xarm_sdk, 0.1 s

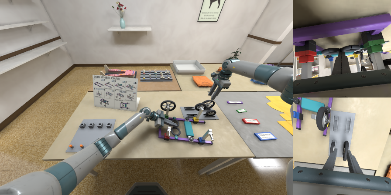R 714 -519 187, -1 1 -100, 100 -2 -1, 36. L 541 -219 44, -11 -88 -46, 99 -13 1, 0. Base. Head 0 43. Camera 138 -3 710, 73 0 -68, 0 -100 0
right.set_servo_cartesian([713.5, -519.4, 186.7, -179.3, -0.8, 88.9])
right.set_gripper_position(242)
left.set_servo_cartesian([540.6, -218.8, 43.6, 179.3, 62.5, 82.2])
left.set_gripper_position(0)
base.move(0.0, 0.0, 0.0)
head.move(-0.1, 42.8)

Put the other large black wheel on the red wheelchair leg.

right.set_servo_cartesian([732.3, -543.5, 154.8, -179.7, -0.4, 90.4])
left.set_servo_cartesian([540.6, -218.4, 38.0, 179.7, 61.7, 82.6])
left.set_gripper_position(33)
base.move(-0.1, 0.1, 0.0)
